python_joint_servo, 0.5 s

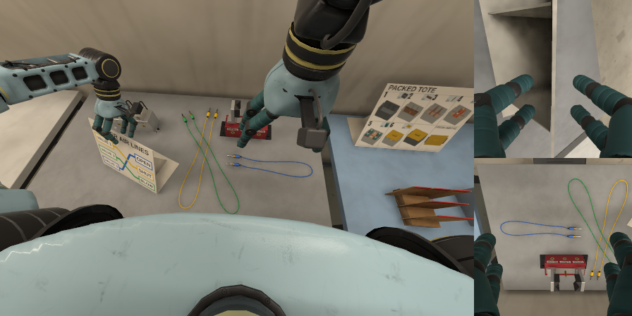R joints 145 32 -103 124 -42 81 173, 279 -58 1269, 0 0 -100, 0 100 0, 112, tips 19 -66 131, 19 66 131, -19 66 131, -19 -66 131. L joints 105 62 -126 86 98 -97 -3, 396 440 1038, -45 19 -87, -80 34 49, 39, tips 19 28 131, 19 -28 131, -19 -28 131, -19 28 131. Torso joints 830. Base. Camera 115 6 1508, 43 3 -90, 7 -100 0
right.servo_j([2.523, 0.558, -1.805, 2.169, -0.737, 1.416, 3.013])
right.gripper.move(0.112)
right.move_thumb(0.019, -0.066, 0.131)
right.move_index(0.019, 0.066, 0.131)
right.move_middle(-0.019, 0.066, 0.131)
right.move_ring(-0.019, -0.066, 0.131)
left.servo_j([1.840, 1.087, -2.207, 1.506, 1.706, -1.694, -0.047])
left.gripper.move(0.039)
left.move_thumb(0.019, 0.028, 0.131)
left.move_index(0.019, -0.028, 0.131)
left.move_middle(-0.019, -0.028, 0.131)
left.move_ring(-0.019, 0.028, 0.131)
torso.move(0.830)
base.move(0.000, 0.000, 0.000)

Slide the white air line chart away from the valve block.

left.servo_j([1.820, 1.100, -2.196, 1.514, 1.692, -1.685, -0.045])
left.gripper.move(0.030)
left.move_thumb(0.019, 0.022, 0.131)
left.move_index(0.019, -0.023, 0.131)
left.move_middle(-0.019, -0.023, 0.131)
left.move_ring(-0.019, 0.022, 0.131)
